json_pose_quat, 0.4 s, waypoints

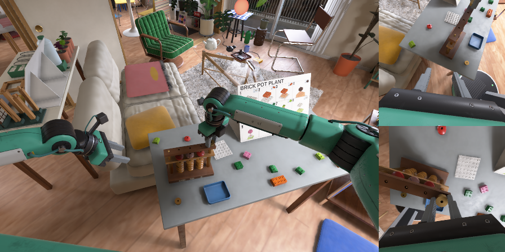R 596 -20 964, 0 0 -100, 73 -69 0, 26. L 469 285 1011, 36 -45 -82, -78 -62 0, 49. Base. Head 7 47. Camera 134 12 1550, 67 8 -73, 12 -99 0
{"right": {"position": [0.596, -0.020, 0.964], "rotation": [0.001, -0.918, -0.397, 0.000], "gripper": 0.026}, "left": {"position": [0.469, 0.285, 1.011], "rotation": [0.129, 0.858, -0.414, 0.273], "gripper": 0.049}, "base": [0.000, 0.000, 0.000], "head": [0.122, 0.822]}

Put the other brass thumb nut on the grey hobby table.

{"right": {"position": [0.597, -0.020, 0.964], "rotation": [0.001, -0.668, -0.745, 0.002], "gripper": 0.000}, "head": [0.119, 0.823]}
